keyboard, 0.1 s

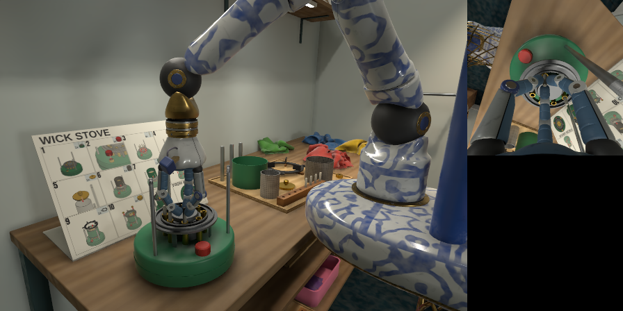R -97 250 537, -1 100 0, -81 -1 59, 7, tips 0 -12 147, 9 6 147, -11 6 147. Base. Camera 394, 0 25 97, 100 -1 0

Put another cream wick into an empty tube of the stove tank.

> d2 r5 w10 z11 thumb 0 -4 0 index 3 2 0 middle -2 2 0
